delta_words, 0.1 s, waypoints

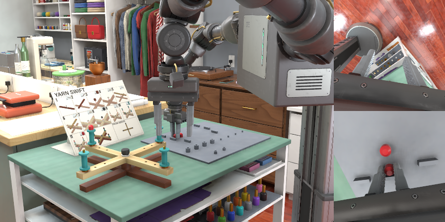R 33 574 1833, 0 100 0, 76 0 -65, 19. L 13 265 885, 0 100 0, -99 0 16, 60. Base. Camera 600, 0 24 97, 100 1 0

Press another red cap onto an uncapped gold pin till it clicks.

R left 2 up 26 near 4 ccw 1 close 19 L right 1 tipaway 0 B500500500
